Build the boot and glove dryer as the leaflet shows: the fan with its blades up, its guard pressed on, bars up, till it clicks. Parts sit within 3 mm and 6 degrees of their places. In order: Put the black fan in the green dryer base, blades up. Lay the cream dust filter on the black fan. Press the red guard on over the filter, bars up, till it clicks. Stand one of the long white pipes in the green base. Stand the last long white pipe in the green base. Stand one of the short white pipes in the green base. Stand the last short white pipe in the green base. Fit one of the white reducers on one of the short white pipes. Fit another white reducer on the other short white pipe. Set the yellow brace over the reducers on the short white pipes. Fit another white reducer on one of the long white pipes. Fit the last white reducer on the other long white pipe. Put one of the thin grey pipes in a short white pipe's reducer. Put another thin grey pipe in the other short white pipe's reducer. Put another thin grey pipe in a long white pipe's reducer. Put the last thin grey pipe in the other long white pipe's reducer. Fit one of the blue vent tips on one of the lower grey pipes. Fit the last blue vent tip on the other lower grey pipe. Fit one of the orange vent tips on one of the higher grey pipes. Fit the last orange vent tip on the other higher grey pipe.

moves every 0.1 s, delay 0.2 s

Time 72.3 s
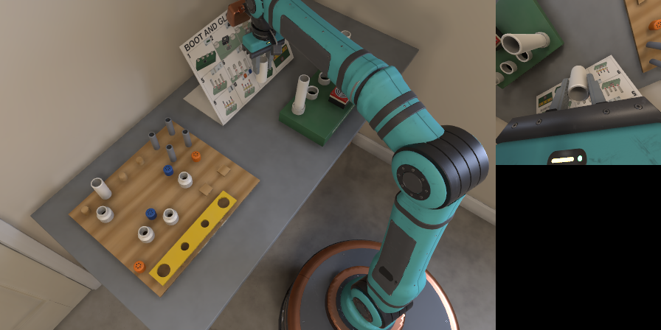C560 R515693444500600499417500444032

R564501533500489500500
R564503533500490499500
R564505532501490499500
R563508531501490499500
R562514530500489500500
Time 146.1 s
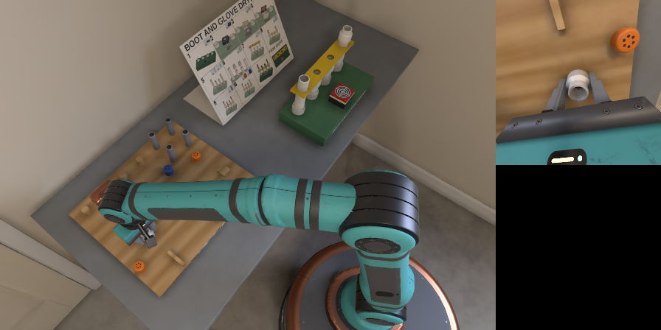C560 R430745332500600499439499421041

R501496500500500500490
R501491500
R503484501
R509473507
R517464515
R529458526
R538458534
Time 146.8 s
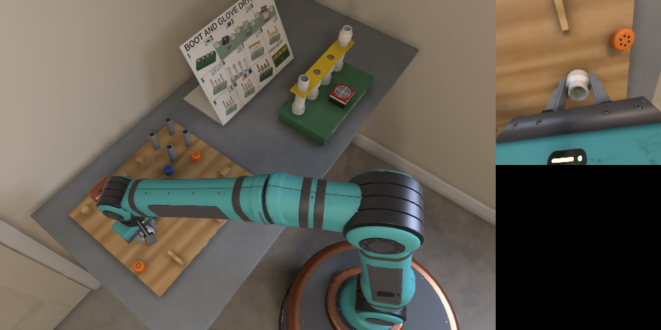C560 R431740333500600499439500421041

R545462541
R547467544
R549471545
R550474546
R551475546
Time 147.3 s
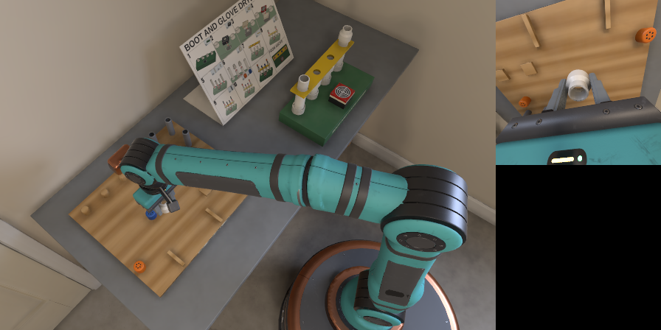C560 R447724348500600499439499421041

R551477547
R551478547
R552479548
R552479548
R552479548
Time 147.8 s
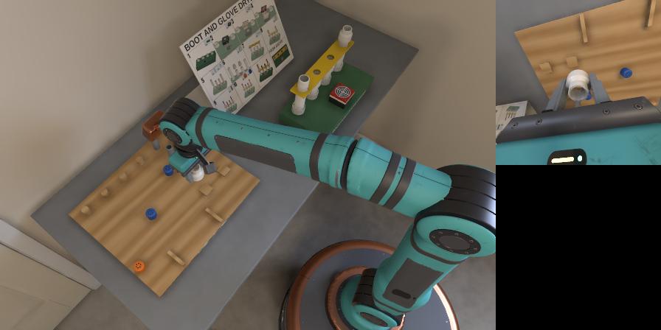C560 R468714368500600499439499421041

R551479547
R551479547
R551479547
R551480548
R551480548
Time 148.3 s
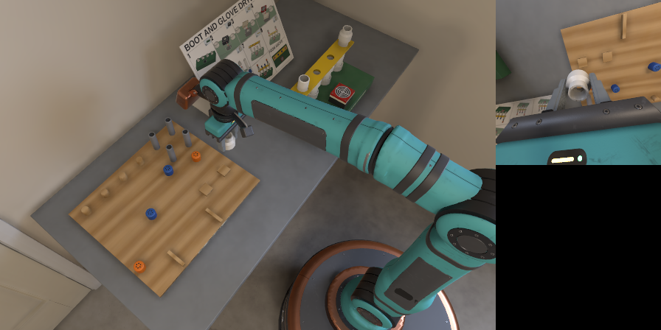C560 R490706388500600499439499421041

R552479548
R552479548
R552479548
R551481548
R551481548
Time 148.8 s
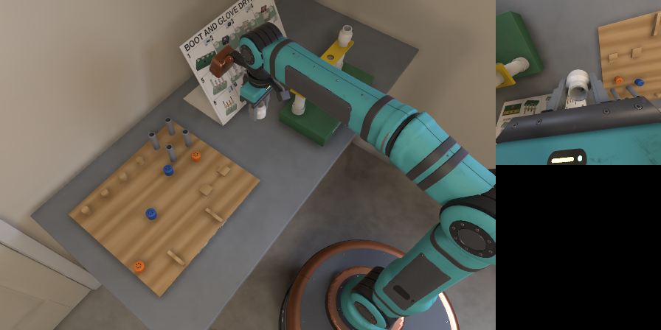C560 R511698408499600499439499421041

R551483548501501499500
R550484547
R546488543
R541492538
R533498531
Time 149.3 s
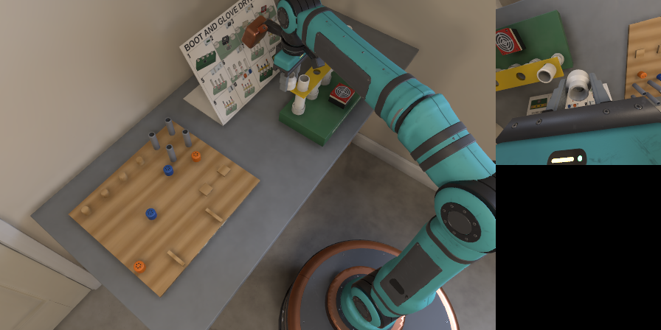C560 R532690428500600499438499421041

R525504523
R514508513
R506508505
hold
hold
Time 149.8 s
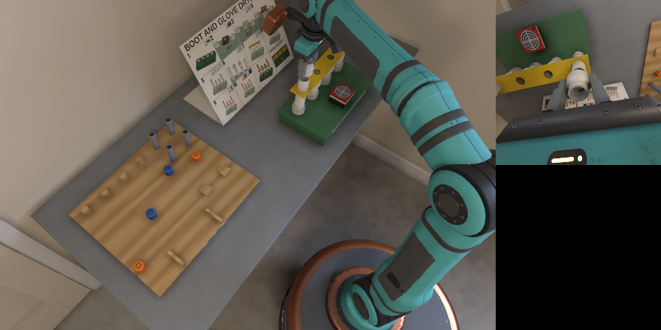C560 R544691439500600499438500421041

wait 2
R500502498
R500506497
R499511497
R499515498
R500517499
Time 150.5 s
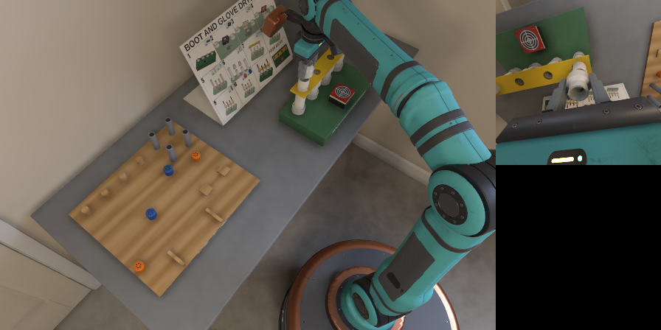C560 R544693439500600500438500421041

R500518499
R501516498
R500513499
R500508499
hold
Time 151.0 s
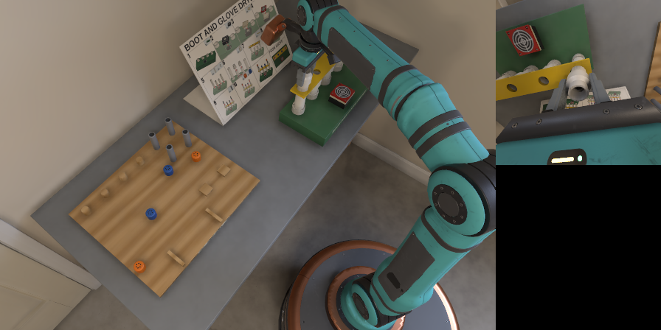C560 R544701439500600500438500421041

R500500499
hold
hold
R500500499500500500519
hold
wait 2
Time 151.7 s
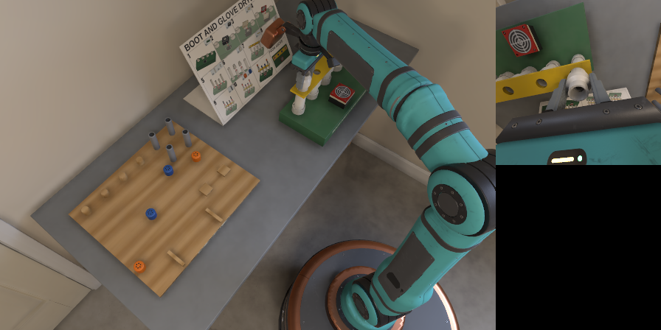C560 R544703438500600499438500421042

R501497499
R501492499
R500484499
R500471499
R499461498
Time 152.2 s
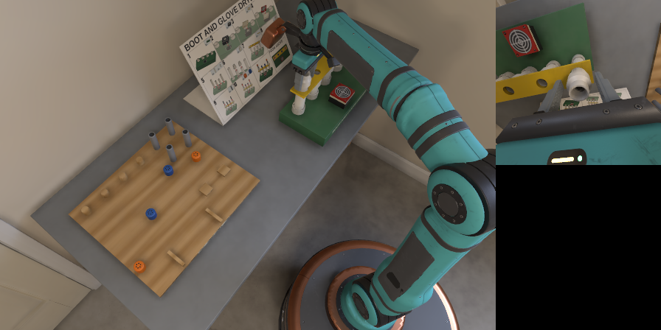C560 R544702439500600499438500421060

R495455497
R486458494500500500479
R470468490
R455480485
R443493481
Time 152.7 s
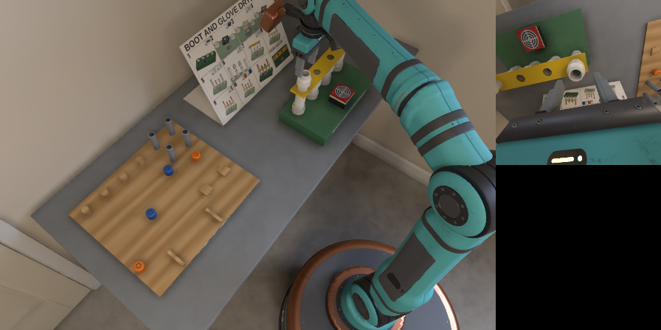C560 R541686438500600500438500421045

R437502478
R435508478
R434512478
R435515478
R435517478
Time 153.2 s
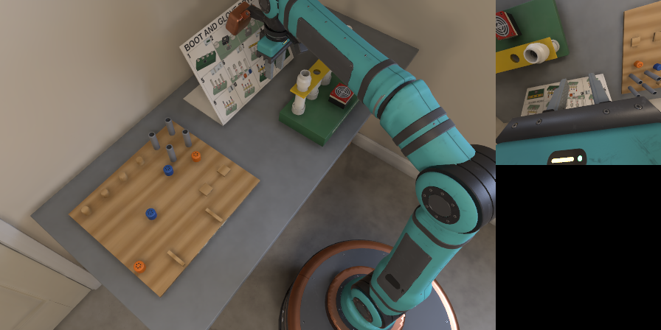C560 R517685430501600500438500421039

R436518479
R436518479500499501500
R437518479
R437519479
R437520479
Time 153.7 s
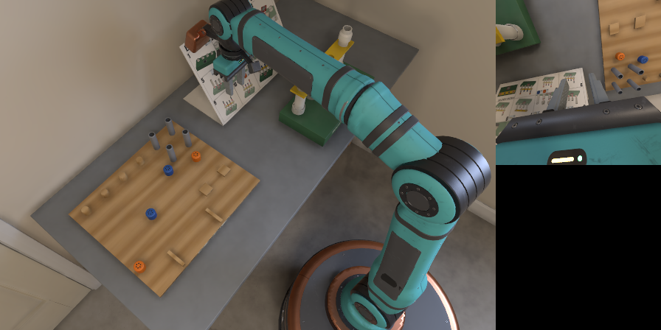C560 R490692422501600500439500421039

R438524479
R442529480
R448535483
R460539486
R471540490
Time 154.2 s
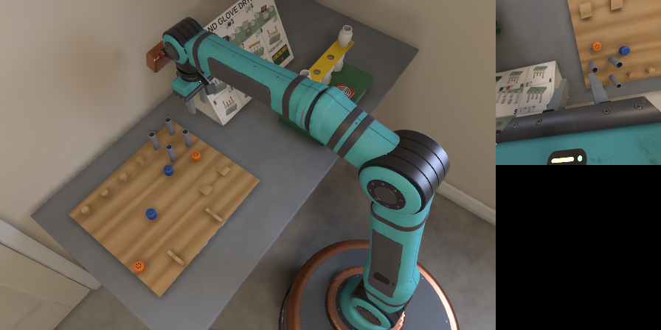C560 R463703413501600500439500421039

R484536494
R492530497
R498522499
R500514499
hold
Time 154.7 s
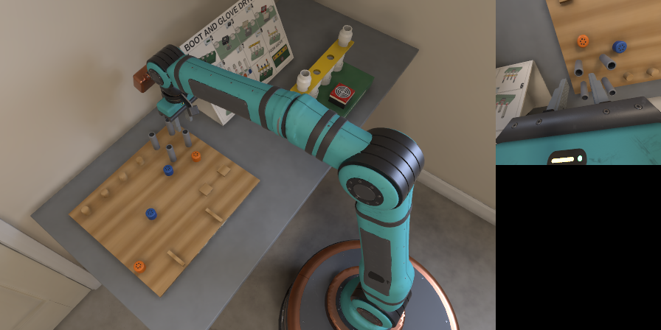C560 R453719410500600500439500421039

hold
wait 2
R501502500
R502507500
R502516500
R502524500
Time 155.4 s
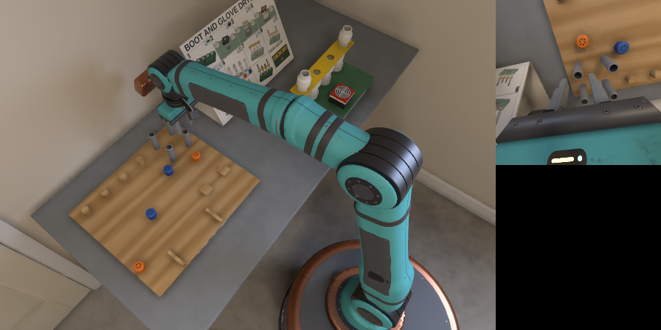C560 R453722410500600500439500421039

R501529500
R501529500
R501522500
R502514500
R501507500
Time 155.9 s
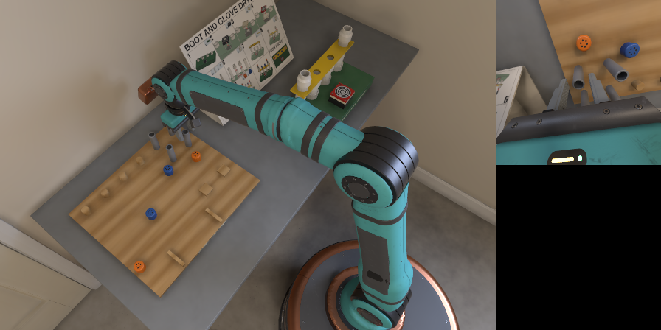C560 R453732410500600499439500421039

hold
hold
hold
R502499499501500500474
hold
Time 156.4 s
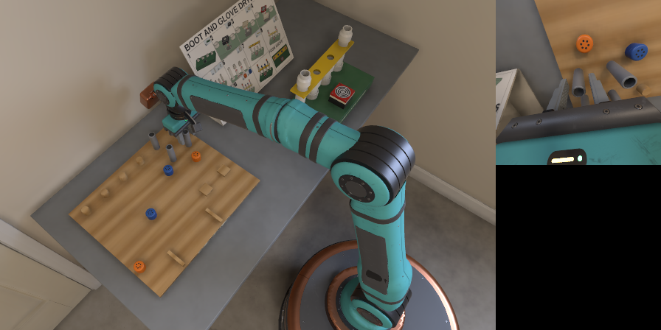C560 R453736410500600500439500421039

hold
R501498500
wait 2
R501498500500500501490
R501494500
R501489500
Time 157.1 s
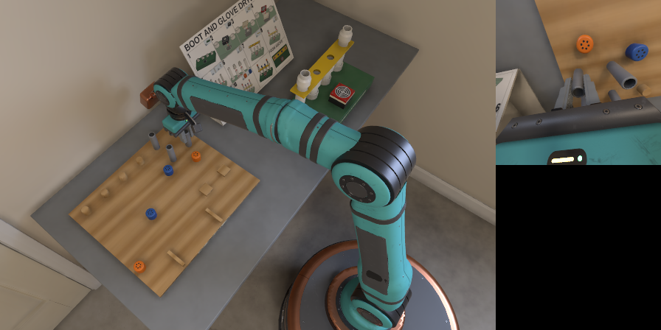C560 R453736410500600500439500421020

R501476500
R501462500
R504447501
R509437503
R518434509
